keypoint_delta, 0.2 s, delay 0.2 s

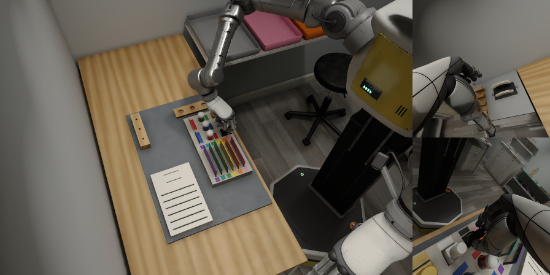R 79 1062 793, 2 100 -4, 77 -4 -64, 27, tips 15 29 134, 25 72 135, 7 72 135, -11 43 71. L 234 599 142, 0 100 0, 81 0 59, 104, tips 9 10 133, 25 -112 135, 7 -113 135, -11 -113 131. Base. Camera 1156, 0 82 57, 100 0 0

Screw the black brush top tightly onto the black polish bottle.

R498499494495500471514500549t500500500i500499500m500500500r500500500 L500500499501501500501501500 B500500500
